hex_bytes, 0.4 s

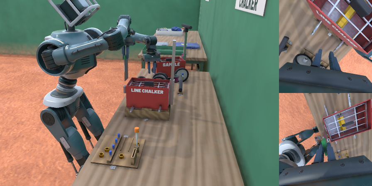R -82 345 1409, 0 100 2, 96 0 -30, 11. L 85 487 1562, 3 100 -9, -97 0 -26, 24. Base. Camera 1459, 0 38 92, 100 0 0

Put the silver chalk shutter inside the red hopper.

8A57D49F88037FD6DAFFF800800800800800800C84800800800
